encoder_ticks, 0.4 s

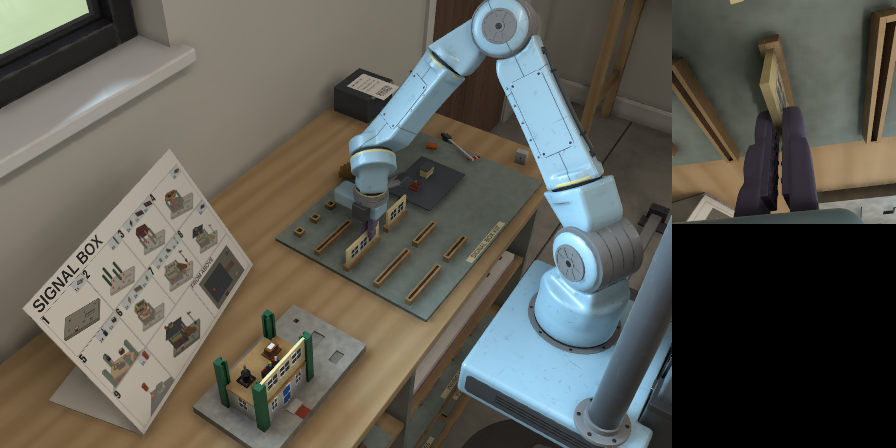R joints 27 41 43 121 -60 43 -48, 488 42 64, 0 0 -100, -100 3 0, 4. Torso joints 543. Base. Camera -74 943 1062, 43 -60 -68, -82 -58 0
2355,2520,2542,3426,1361,2533,1500,4,543,0,0,2048

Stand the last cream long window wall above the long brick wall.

2364,2509,2553,3427,1371,2543,1486,0,543,0,0,2048
